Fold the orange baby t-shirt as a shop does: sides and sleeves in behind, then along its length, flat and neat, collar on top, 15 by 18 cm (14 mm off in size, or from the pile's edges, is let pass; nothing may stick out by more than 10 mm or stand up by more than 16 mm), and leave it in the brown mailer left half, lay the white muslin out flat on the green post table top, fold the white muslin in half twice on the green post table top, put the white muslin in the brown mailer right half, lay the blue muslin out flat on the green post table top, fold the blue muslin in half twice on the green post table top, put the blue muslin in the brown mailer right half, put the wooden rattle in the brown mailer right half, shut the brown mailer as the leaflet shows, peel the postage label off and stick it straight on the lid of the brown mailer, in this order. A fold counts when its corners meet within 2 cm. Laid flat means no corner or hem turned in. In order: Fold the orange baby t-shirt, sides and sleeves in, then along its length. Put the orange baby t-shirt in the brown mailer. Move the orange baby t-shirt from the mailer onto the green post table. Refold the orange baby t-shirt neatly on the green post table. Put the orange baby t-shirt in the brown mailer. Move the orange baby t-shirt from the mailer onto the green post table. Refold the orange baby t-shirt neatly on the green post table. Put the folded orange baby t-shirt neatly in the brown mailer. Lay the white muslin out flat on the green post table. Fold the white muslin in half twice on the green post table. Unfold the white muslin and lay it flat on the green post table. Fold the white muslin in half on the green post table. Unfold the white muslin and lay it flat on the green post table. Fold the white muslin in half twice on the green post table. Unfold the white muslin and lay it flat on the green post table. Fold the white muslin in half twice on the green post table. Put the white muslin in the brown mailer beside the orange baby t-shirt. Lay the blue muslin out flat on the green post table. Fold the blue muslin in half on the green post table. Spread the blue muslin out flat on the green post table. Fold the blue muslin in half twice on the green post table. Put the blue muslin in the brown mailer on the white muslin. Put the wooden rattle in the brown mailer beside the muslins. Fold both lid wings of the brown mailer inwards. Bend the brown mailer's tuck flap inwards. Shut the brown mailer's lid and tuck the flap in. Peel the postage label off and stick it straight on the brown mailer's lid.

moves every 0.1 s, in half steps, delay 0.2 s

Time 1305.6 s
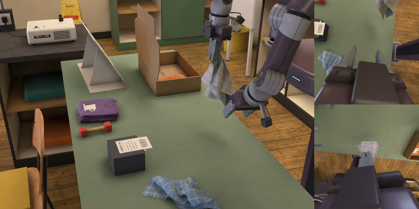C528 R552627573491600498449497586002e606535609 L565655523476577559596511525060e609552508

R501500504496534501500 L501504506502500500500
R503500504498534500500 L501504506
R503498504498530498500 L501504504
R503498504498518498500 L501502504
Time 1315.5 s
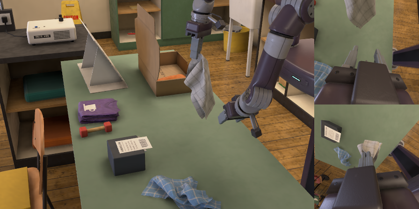C528 R535624572488599497559510580002e596538607 L562666534479571567597505525051e600563508

hold
hold
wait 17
R502498502500494500500 L501498504502500500500
R502498502502490500500 L499498506502500500497
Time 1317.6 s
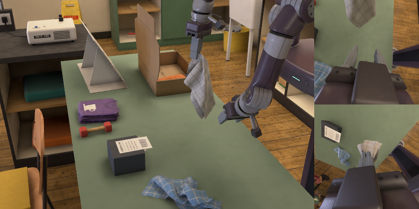C528 R535624572488599497559510580002e596538607 L562666534479571567597505525051e600563508

R502498502502486502500 L498500509
R502500502502482502500 L496502511
R502498502502478502500 L495502515
R502498502502476500500 L495502515502500500500
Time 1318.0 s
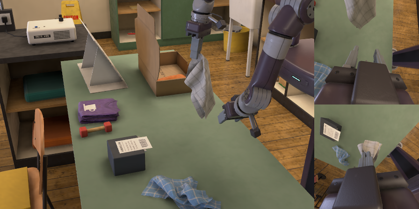C528 R535624572487599497552509585002e596538607 L561666535479571568597504525048e599563509

R502498502502476500500 L495502515
R500498502502476502500 L495502515500500500497
R502498502502476502500 L497502515500500500500
R503498504504476501500 L497502515502500500500
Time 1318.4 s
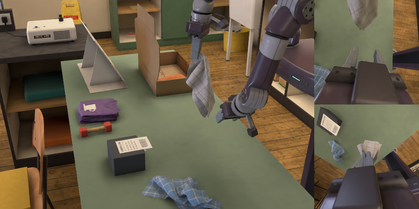C528 R535624572488599497536508593002e596538607 L560667539480570568597503525046e598565511

R502498502504476501500 L495502515
R502498502502476500500 L494502513
R502500502502476500500 L494502513502500500500
R502500502502476502500 L495502515502500500497
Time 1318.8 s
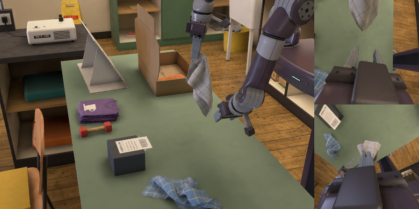C528 R536624572487599497517505598002e596538607 L558668542480570569597503525045e597566513

R502498502502476502500 L495502515
R502496502502476502500 L497502515
R502498502504476501500 L497502515502500500500
R502498502504476499500 L495502515
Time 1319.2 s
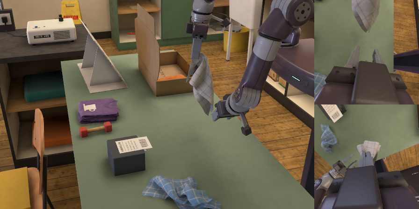C528 R536624572487599497498503600002e597538607 L557669545480569570597502525042e595567514

R500498502502478500500 L494500513
R500498502502480502500 L496500511
R502498502502484502500 L498500511500500498500
R504498501502490500500 L500500508
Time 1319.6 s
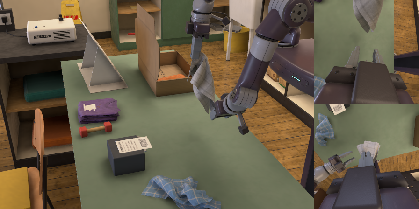C528 R535624572488599497481501598002e596538607 L555669548481568570597502525042e594568516

R502500502500494500500
R502500502
R502498502
hold
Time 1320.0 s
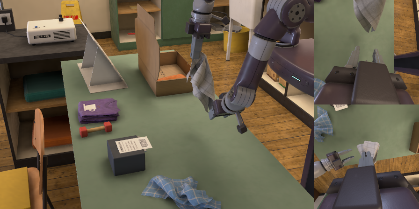C528 R535625572488599497473500596002e596538607 L555670549481569570597501525042e594568517

hold
hold
hold
hold
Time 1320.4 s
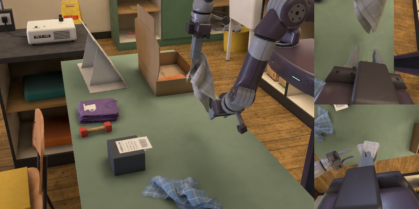C528 R535624572488599497474500596002e596538607 L555670549481569570597501525042e594568517

hold
hold
hold
hold
hold
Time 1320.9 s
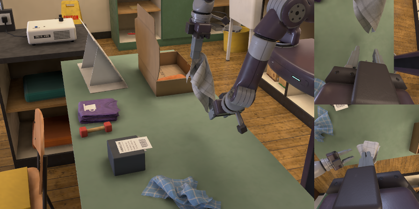C528 R535624572488599497474500596002e596538607 L555670549481569570597501525042e594568517

hold
hold
hold
hold
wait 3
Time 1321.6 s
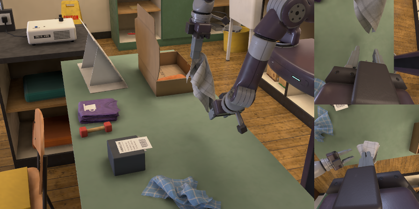C528 R535624572488599497474500596002e596538607 L555670549481569570597501525042e594568517

hold
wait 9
L502500510502500502496
L503502518502500502492
L504502524
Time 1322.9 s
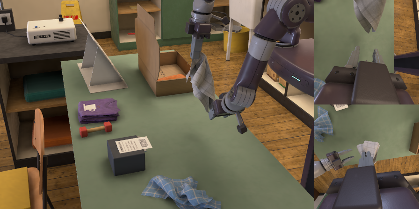C528 R535624572488599497474500596002e596538607 L555670549481568570597501525042e593568517

L506502529502500502495
L506502533504500501500
L507502535504500501495
Re498502500 L507504535504500501500e489506516
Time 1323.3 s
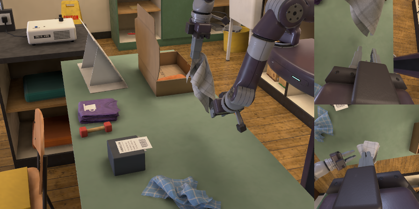C528 R535624572488599497474500596002e596538607 L555671555481567572597501525029e593569520

L505504536504500501495
L503504536504500501500
L501506536504500501500
L498508535
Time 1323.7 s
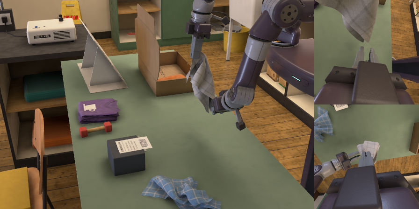C528 R535624572488599497474500596002e596538607 L556672563480564574597501525019e591571525

L496510533502500502500
L494512532
L493514530
L495514527
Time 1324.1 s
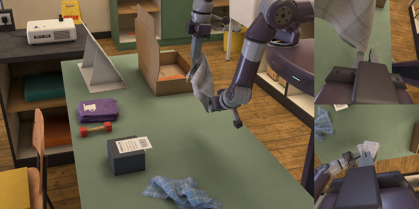C528 R535624573488599497474500596002e596538607 L555674570480563575597501525019e589574530

L495512525502498500500
L496510521
L499506514
L501502506500500502500
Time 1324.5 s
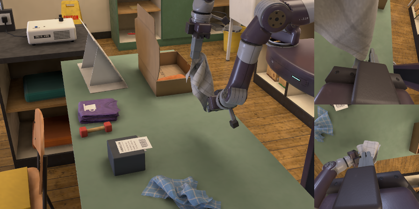C528 R535624573488599497474500596002e596538607 L553678576480562576597500525019e588577534

L502500502
hold
hold
hold
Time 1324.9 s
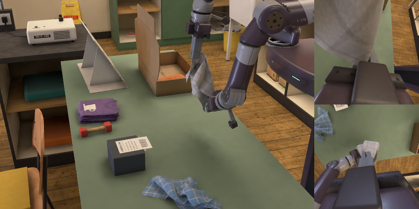C528 R535624573488599497474500596002e596538607 L553678578479562576597501525019e588578534

L500498500500500500494
L500498500500500500489
L500498500
L500496498500500500495
hold
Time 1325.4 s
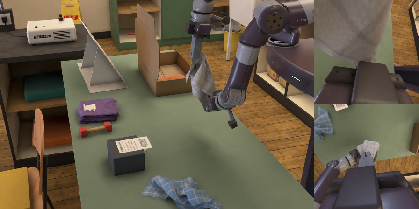C528 R535624573488599497474500596002e596538607 L553678578480562576597501525006e588578534

L500498500
hold
hold
L502498500
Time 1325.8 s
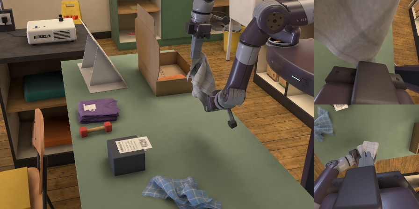C528 R535624573488599497474500596002e596538607 L552678578480562576597501525006e588578534

hold
hold
hold
hold
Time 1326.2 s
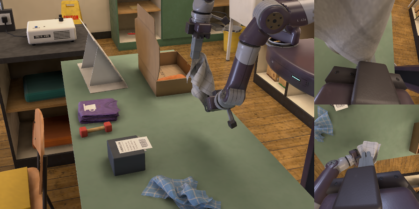C528 R535624573488599497474500596002e596538607 L552678577479562576597501525006e588578534

hold
hold
hold
hold
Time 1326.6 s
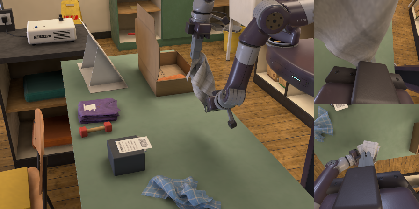C528 R535624573488599497474500596002e596538607 L552678578480562576597501525006e587578534

hold
hold
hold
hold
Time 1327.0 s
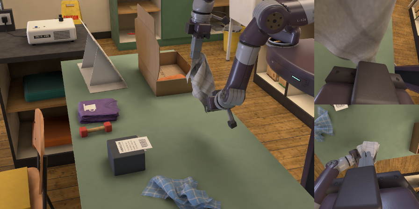C528 R535624573488599497474500596002e596538607 L552678577480562576597501525006e588578534

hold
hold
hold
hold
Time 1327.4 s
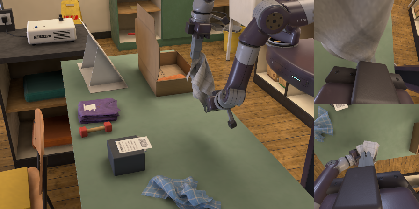C528 R535624573488599497474500596002e596538607 L552678578480562576597501525006e587578534

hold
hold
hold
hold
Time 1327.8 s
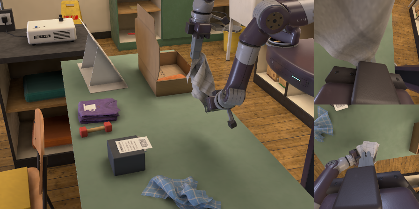C528 R535624573488599497474500596002e596538607 L552678577479562576597501525006e588578534

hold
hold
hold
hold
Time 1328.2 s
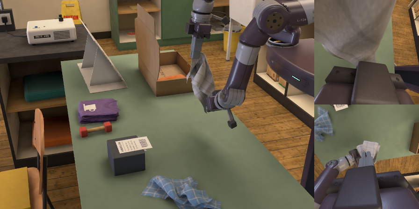C528 R535624573488599497474500596002e596538607 L552678577480562576597501525006e588578534

R503502504500494500500 L504492489498500500500
R505506507502488500500 L506486478496500501500
R506510511504484497500 L508482468492500500500
R507512513504480497500 L509478462489500498500
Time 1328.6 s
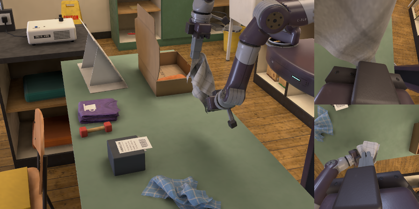C528 R535625573488599497471500596002e596538607 L553677576480563575597501526006e588576532

R507514517502476500500 L510470455489502496500
R508516519504472499500 L511468451487502496500
R509518517504472497500 L509466449487500496500
R509522517504472497500 L509464449485500495500
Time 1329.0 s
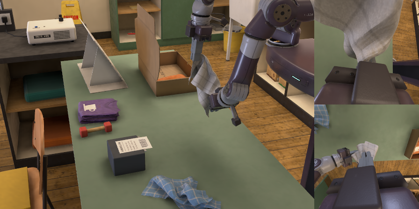C528 R536628576490599497455498589002e596539608 L554672566481568570597501525006e592568528

R507528517504472497500 L509460451481502495500
R508534519504472497500 L509456451478500494500
R510536519502470500500 L508452454478500494500
R509536517502470500500 L506452456478502494500
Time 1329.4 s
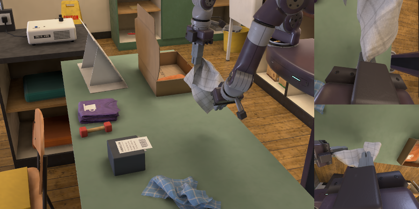C528 R538634580492600498436497577002e594540608 L556664555483577561597501525006e598557525

R507530515504472497500 L505454462478500494500
R505524513504472497514 L504456469478500494500
R505516513502470500500 L503460475481500495500
R504510511502468500528 L503464481481500497500
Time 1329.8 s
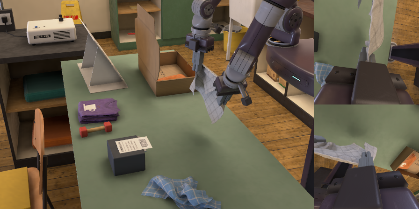C528 R539642583494600499421496561003e591543608 L557654546486587548597502526006e605546526

R502506510502468500500 L504466487481500497500
R502506510502468500511 L504468489481500497500
R502508512502468498500 L502468491482502499500
R501510514502468498506 L501466494482500499500
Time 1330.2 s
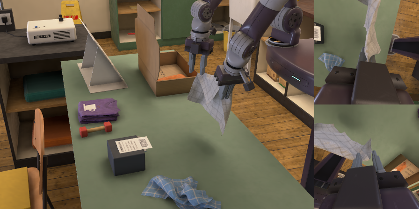C528 R539645586495600499408496539044e590543609 L558646542488593535597503526006e611540529

R499512518502468498500 L502462498484500499500
R500514522502468498507 L502462498486500499500
R500516522502468498500 L502462498486500499500
R502518520500470498504 L502466498486498499500
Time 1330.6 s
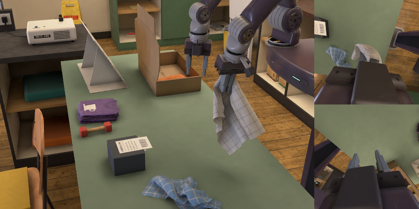C528 R539648589498600499401498515057e588545610 L558638540488597523597506525006e616535532

R502520512494474499500 L502474498486500499500
R503520504487478498500 L500478498487500498500
R506518497479484496500 L500482500491500498500
R508518490473490497500 L500486500494500499500
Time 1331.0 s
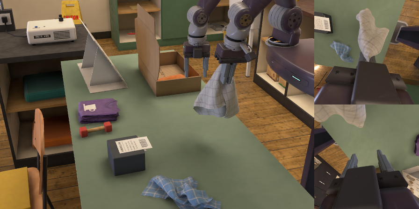C528 R539652592500600496400500493061e585547612 L558632540489599512597508525006e619533535

R510520488469492496500 L502488502494500499500
R510520488467492496503 L502488502494498499500
R510520488467492496500 L500490502494498499500
R512520488469494496500 L500490502494500499500
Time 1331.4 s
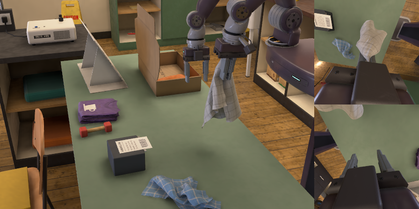C528 R540657590504597476401500484061e582550616 L558629540490599506596508525006e620532536

R512520486469494496500 L501490504494500499500
R512518486467492496500 L498490502494500499500
R510516488469492498500 L500492502494500499500
R508514490473494499503 L500492502
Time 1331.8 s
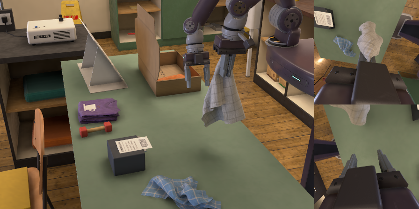C528 R542662587509588454402499478064e578557621 L557627540490600501596509525006e620532537

R509510492479496498500 L500492502496500501500
R507508493483498497500 L502494502
hold
R504500499
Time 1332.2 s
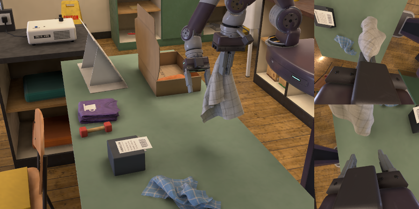C528 R544665586513578439403496474067e574563624 L557626541491600498596510525006e621532538

hold
hold
hold
hold
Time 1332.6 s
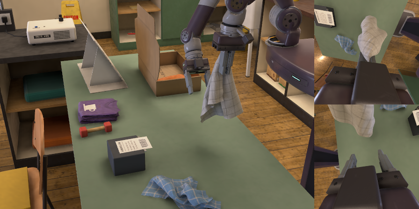C528 R544666585514577437403496474067e574564624 L557626541491600498596510525006e621532538

hold
hold
R504498497500498500500 L504498497
hold
